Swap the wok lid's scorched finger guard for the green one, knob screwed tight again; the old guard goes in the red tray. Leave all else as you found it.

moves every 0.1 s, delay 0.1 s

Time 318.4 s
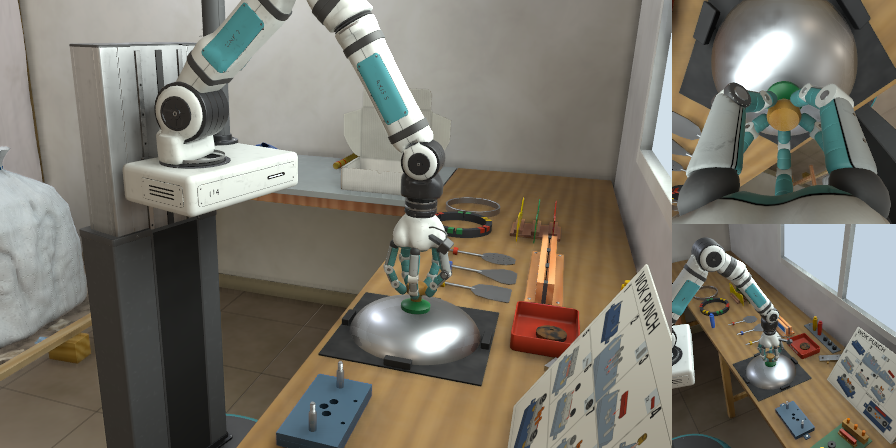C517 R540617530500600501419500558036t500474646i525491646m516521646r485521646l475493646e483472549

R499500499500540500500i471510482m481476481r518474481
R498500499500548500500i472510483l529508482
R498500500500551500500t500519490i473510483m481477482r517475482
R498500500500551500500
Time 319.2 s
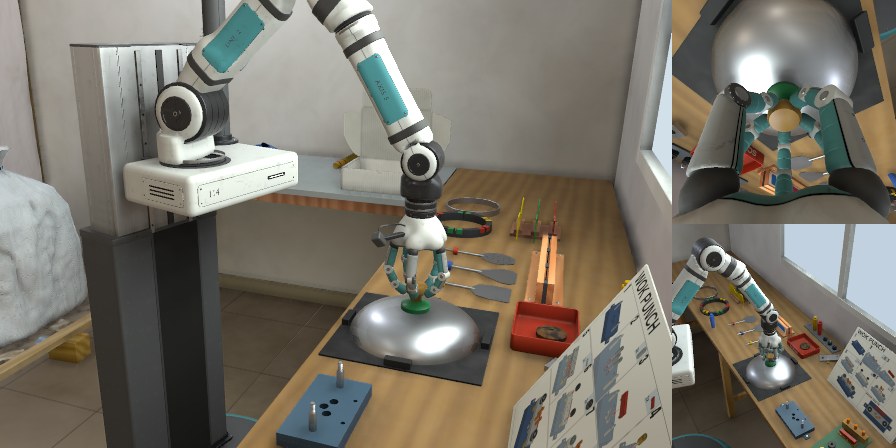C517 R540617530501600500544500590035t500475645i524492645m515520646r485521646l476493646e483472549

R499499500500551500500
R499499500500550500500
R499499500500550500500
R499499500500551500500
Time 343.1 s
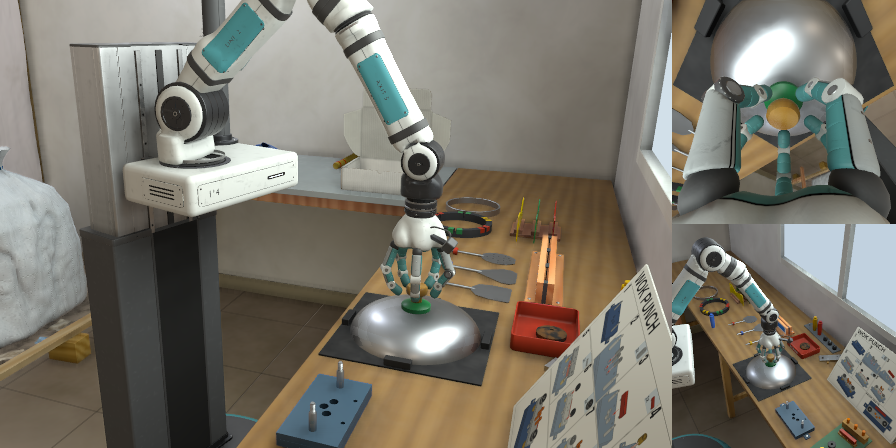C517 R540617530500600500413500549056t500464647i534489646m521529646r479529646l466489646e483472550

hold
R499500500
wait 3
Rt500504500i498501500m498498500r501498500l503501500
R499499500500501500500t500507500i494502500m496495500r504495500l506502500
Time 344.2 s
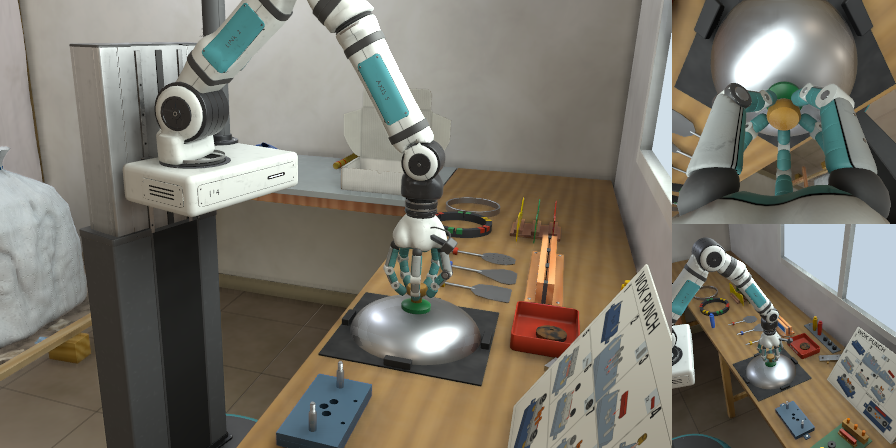C517 R540617530500600500414500551039t500472647i526492647m516522647r484522647l474492647e483472550

R498500500500503500500t500507497i492503496m494492496r505493497l509503496
R498500500500504500500t500518491i476508486m485479486r514480487l524508486
R499501499500508500500t500527485i465512476m478471476r520472477l534511476
R499503499500514500500i467512477m479472477r519473478l533510477
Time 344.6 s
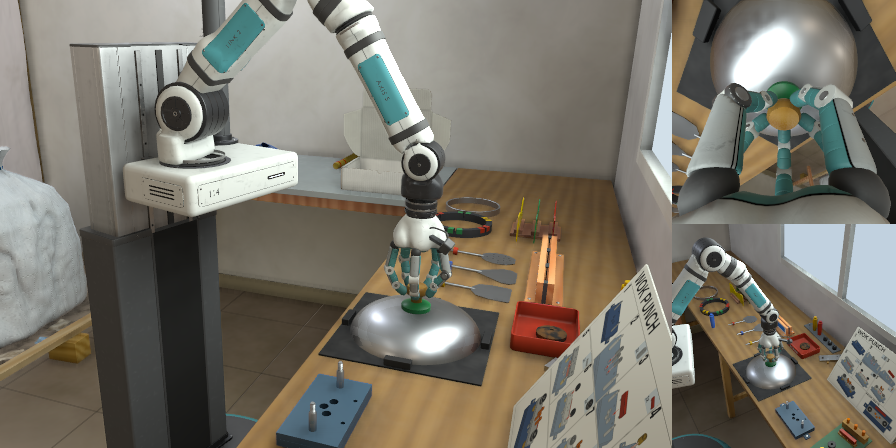C517 R540618530500600500417500555035t500474646i525491646m515521646r486520646l476492646e484472550

R498505499500523500500t500524486i469511479m480473478r518474479l531509479
R498506500500533500500t500526484i466512476m479470475r520471476l534510476
R498506500500542500500t500528483i464512474m477468473r521470474l536511474
R498506500500548500500t500529482i463513472m477467471r522469472l537511472
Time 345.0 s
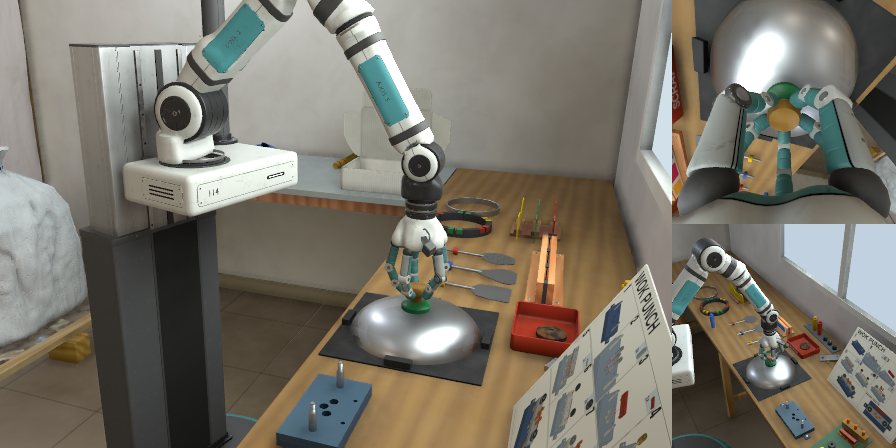C517 R540618530500600500446500584034t500475646i524492645m515521646r486520645l476493645e484472549

R498506500500551500500i462513472r522468472l538511472
R498506500500552500500
R498506500500552500500
R498506500500552500500
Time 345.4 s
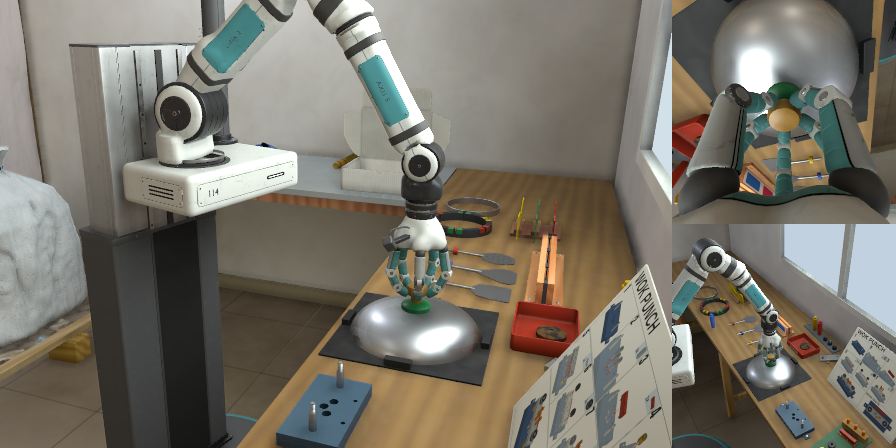C517 R540618530500600499520500598034t500475646i524492645m515520646r486520645l476493645e484472549

R498506500500551500500
R498506500500551500500
R498506500500552500500
R498506500500552500500
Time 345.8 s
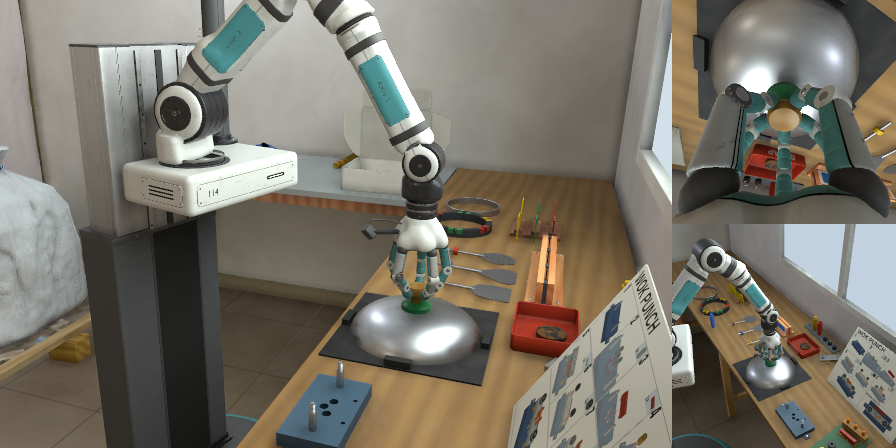C517 R541618530500600499583500555034t500475646i524492645m515520645r486520645l476493645e484473550

R498506500500551500500
R498506500500551500500
R498506500500552500500
R498506500500552500500
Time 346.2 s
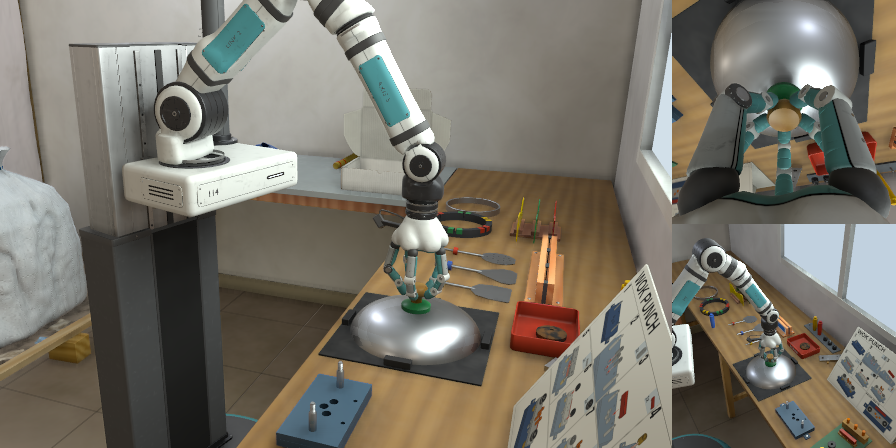C517 R540618530500600500598500481034t500475646i524492645m515520645r486520645l476493645e484473549

R498506500500551500500
R498506500500551500500
R498505500500552500500
R498505500500552500500
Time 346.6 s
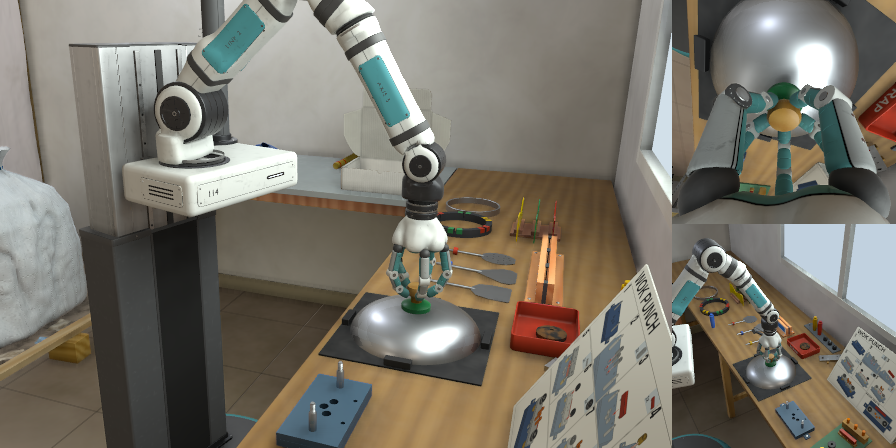C517 R540618530500600500556500417034t500475646i524492645m515520645r486520645l476493645e484473549

R498506500500551500500
R498505500500551500500
R498505500500552500500i463514472l538510472
R499505500500552500500
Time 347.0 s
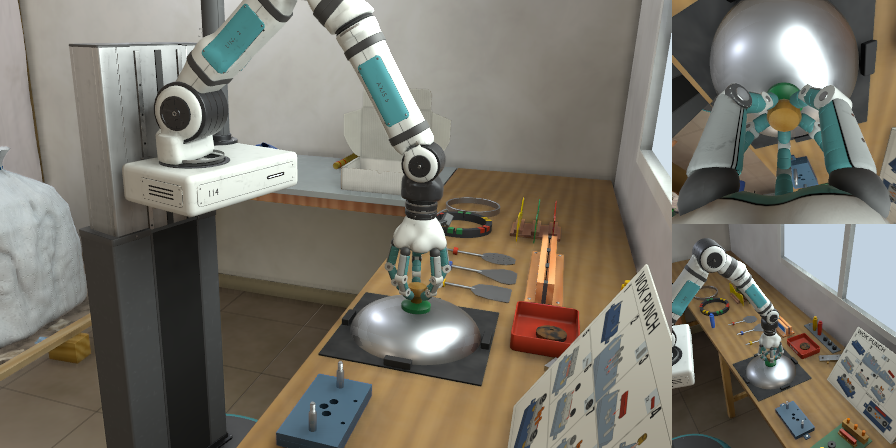C517 R540618530500600500481500402034t500475646i524492645m515520645r486520645l476493645e484473549

R499505500500552500500
R499505500500551500500
R499505500500551500500
R499505500500552500500
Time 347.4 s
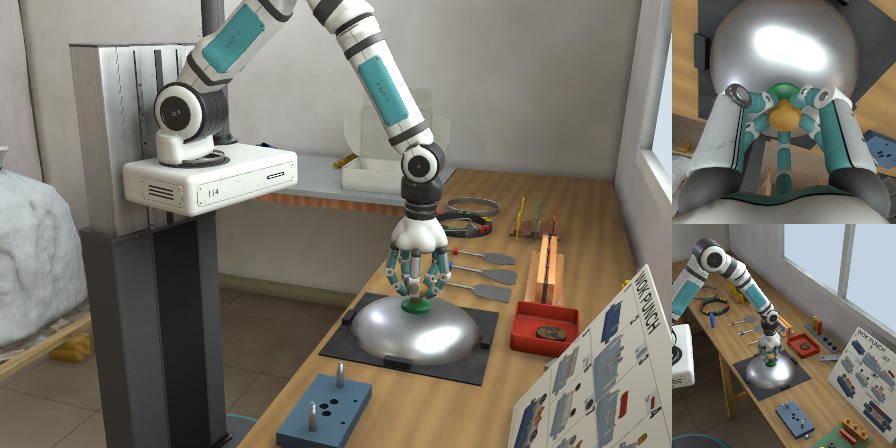C517 R540618530500600500417500444034t500475646i524492645m515521646r486520645l476493645e484473549

R499505500500552500500
R499505500500548500500
R498505499500530500500
R498505499500511500500r520467472l538507472
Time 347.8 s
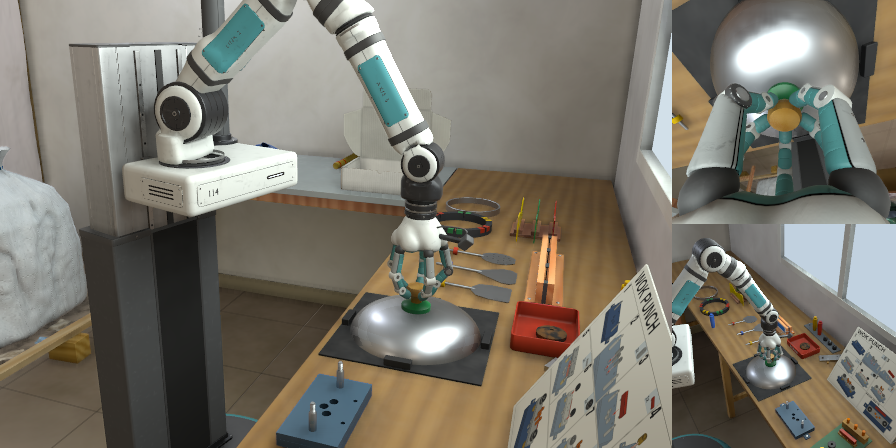C517 R540618530501600500401501511034t500475646i524491645m516520646r487521645l477494645e484473549

hold
Ri463517472m474469471r518467473l538506473
Rt500522487i470513480m479475480r515474481l530506481
R498503500t500508496i489505495m492490495r506490495l511502495
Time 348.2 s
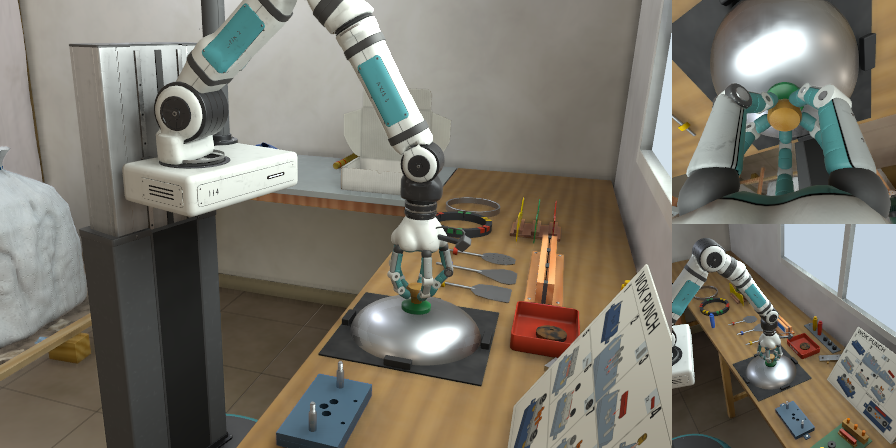C517 R540618530501600500401501515034t500475646i524491645m517519646r488521645l477494645e484472549

R498501500t500499500i499500500m500499500r501500500l500501500
R498500500i499500500m501500500r500501500l499500500
R498499500501500500500i500500499
R498498500501499500500t500500499i500500499m500500499r500500499l500500499
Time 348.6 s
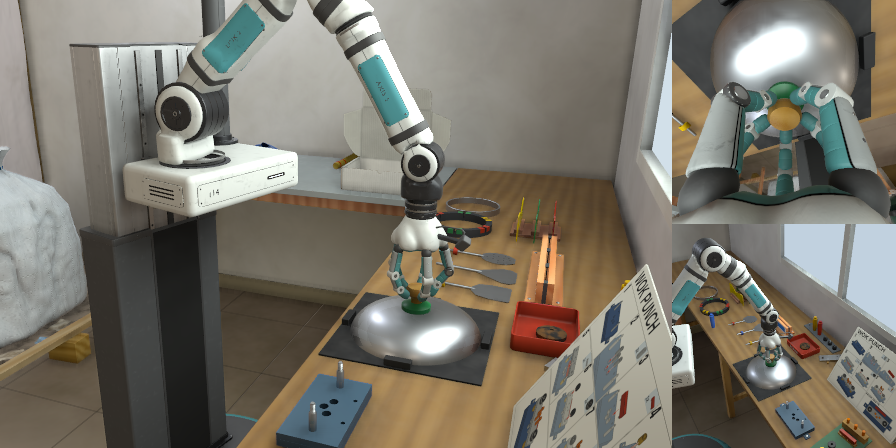C517 R540618530500600500401500515038t500472646i526489646m518521646r487523646l475494646e484472550

R499498500500497500500t500498499i502500499m501502499r498502499l498499499
R499498499500490500500t500493500i506499500m503506500r494506500l493497500
R499498499500480500500t500491500i508499500m504509500r492507501l491496501
R499498500500466500500t500494501i506499501m502507501r494505501
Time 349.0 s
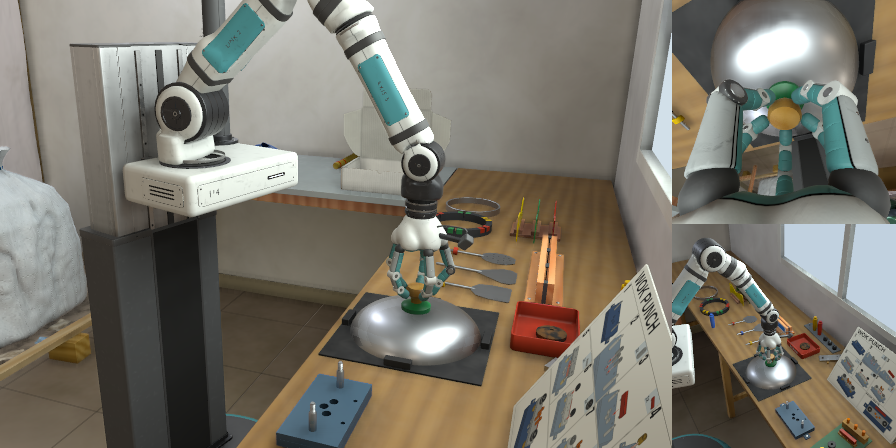C517 R540617530500600500400500503047t500468646i530489646m520524646r484526645l471492645e484472549

R499499500500454500500i503500501m501504501l496498501
R499499500500449500500
R499499500500448500500
R499499500501448500500r499500501
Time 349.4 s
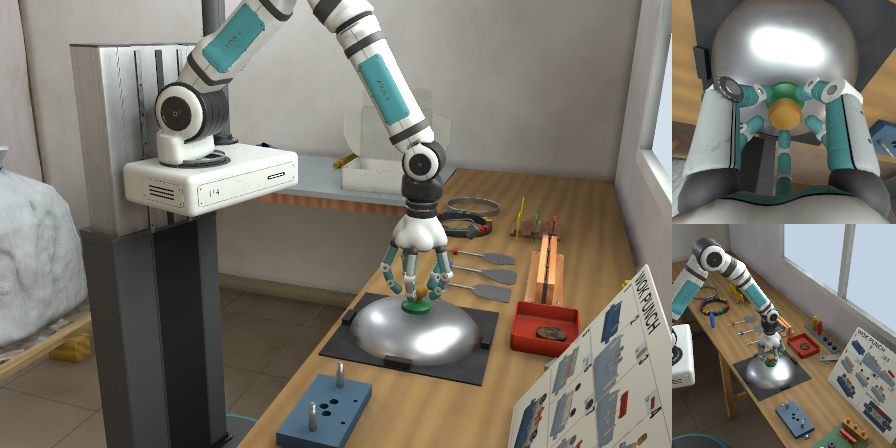C517 R540617530500600500421500438057t500464646i534488647m522530647r480529646l466489646e484472550

R498500500501451500500
R498500499500470500500
R499499499500490500500
hold
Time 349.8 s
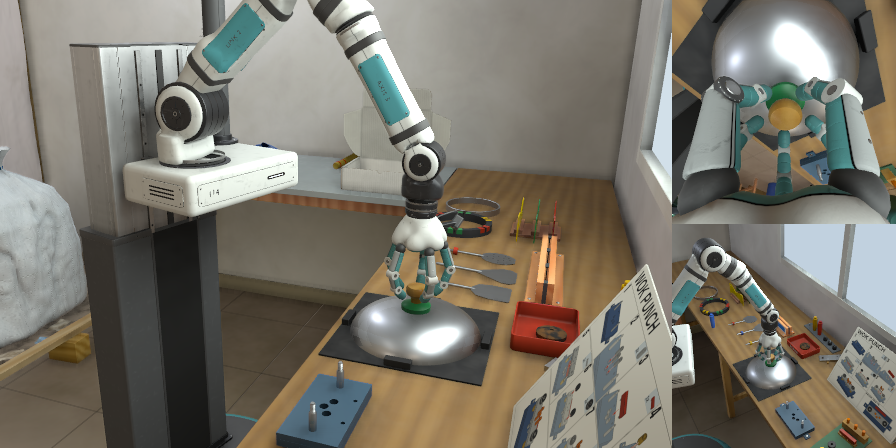C517 R540617530499600500467500406057t500464646i534489647m522530647r479530647l466489647e484472549

hold
Rt500501500i498501500m498498500r501498500l502500500
R499499500500501499500t500505500i495502500m496495500r503495500l505501500
R499499500500502499500t500508500i492503500m495493500r505493500l508502500
R498499500500502500500t500511500i490504500m494491500r507491500l510503500
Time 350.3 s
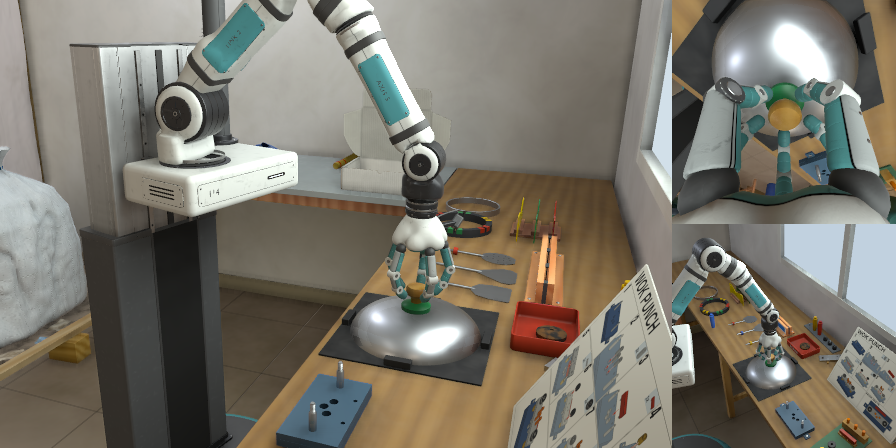C517 R540617530500600500466500406051t500466646i532490647m520527647r480527647l468490647e484472549

Rt500503499i495502498m497495498r504496498l505501498
R499499500500501500500t500513495i481506491m488484491r512484491l518506492
R499499500500503500500t500520488i470510480m481474480r519475480l528509481
R499499500500505500500t500525485i465512475m478470475r522470475l533511477
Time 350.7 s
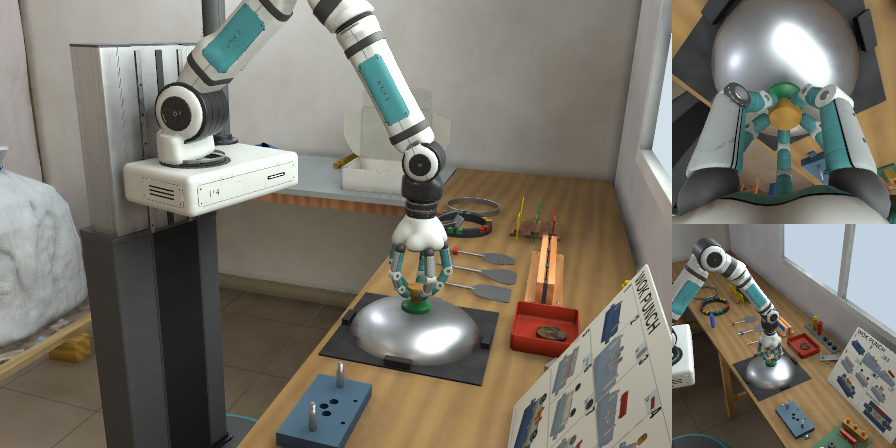C517 R540618530500600500464500407036t500474645i525491646m516521646r484521646l476492645e484472549

R499500500500508500500t500527482i462513470m475467470r524468470l536512472
R499502500500512500500t500526483
R499504500500516500500i462514471r522467471l536510473
R499505500500519500500i463516471m472469470l536508474
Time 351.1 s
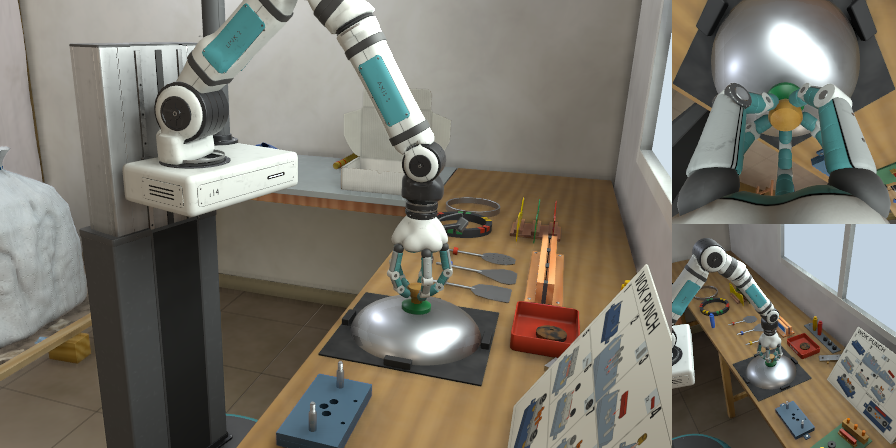C517 R540618530500600500451500413034t500476644i524490645m518519645r488522645l477495644e484472549

R498506499500519500500r519466472l536506474
R498506499500518500500i463518471m470471470r517465472l535505475
R498505500500514501500
R497505500501509501500i464519471m469472470l536504475
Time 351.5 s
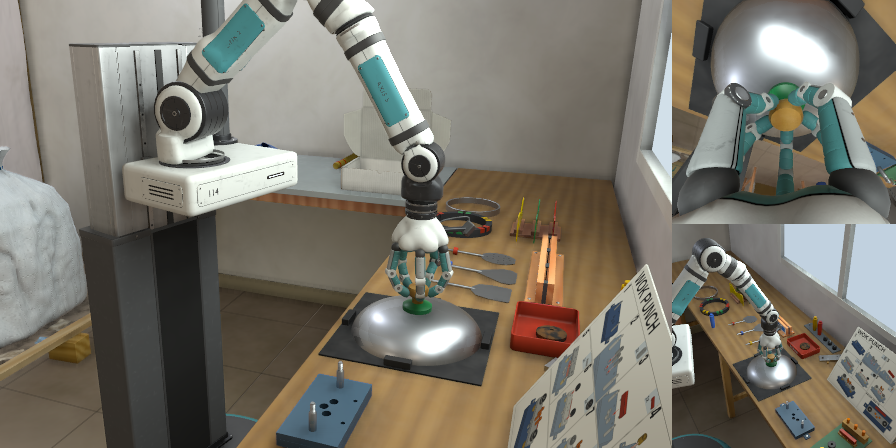C517 R541618530501600500431500428034t500476644i524489645m519519645r489522645l478496644e484473549

R497506500501507500500
R497506500500508500500i464520471m468472470r516464472l536503475
R497505500500508501500
R497505500501507501500i464521471l536502475
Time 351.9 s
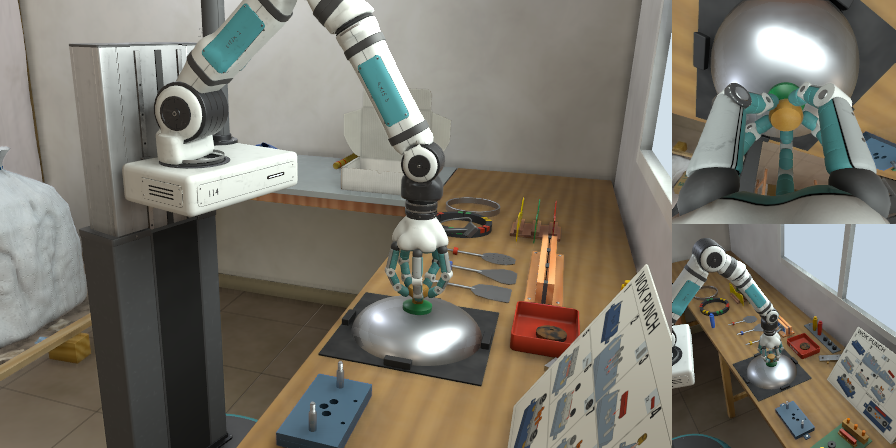C517 R541618530501600499424500435034t500476644i524489645m519519645r489522645l478495644e484473549

R497506500501507501500
R497506500501508501500i464522470m467472469r516464472
R497505500500508501500
R497506500500508500500t501525484m467473469l536501474
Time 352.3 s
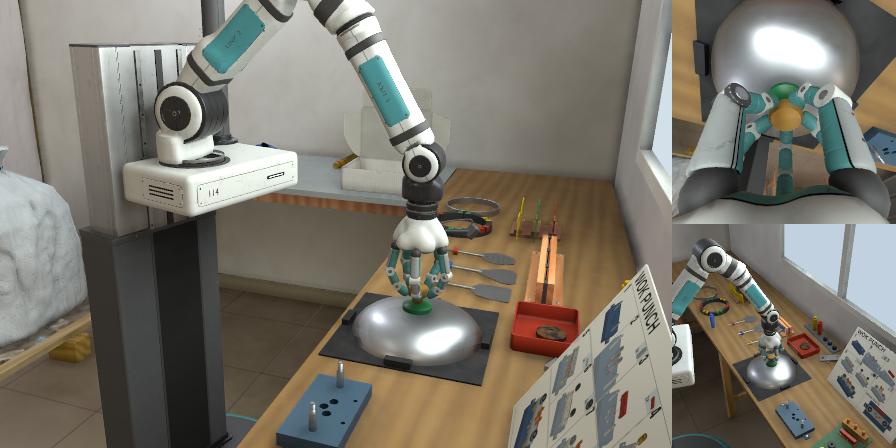C517 R541618530500600500419500441034t500476644i524490645m518519645r488521645l478494644e484473549

R497506501501508500500
R497505500501508501500
R499499499500498500500t501525484i465523470r515464472
hold
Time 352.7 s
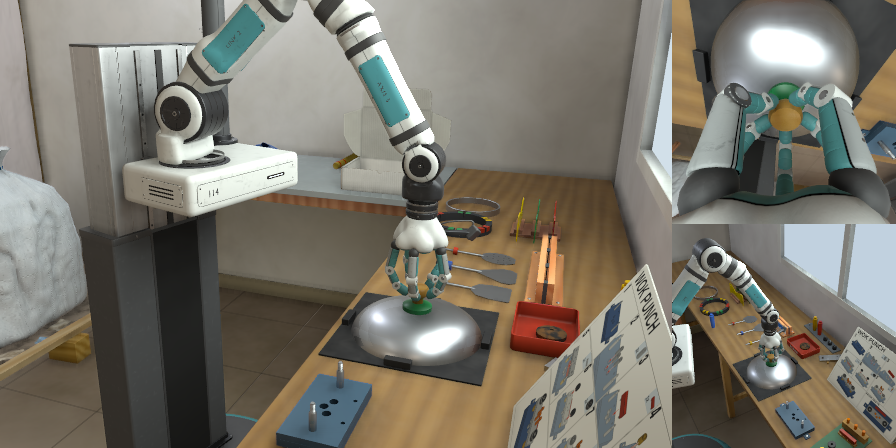C517 R541618530500600500416500446034t500476644i524491645m517520645r486521645l478493644e484473549

Rt501526484m472470470r521467472l537506474
Rt501525484i467513474m480467472r529470472l538513472
Ri468509475m484466473r533472471l538517472
Ri467508475m485465472r533473471l537518472
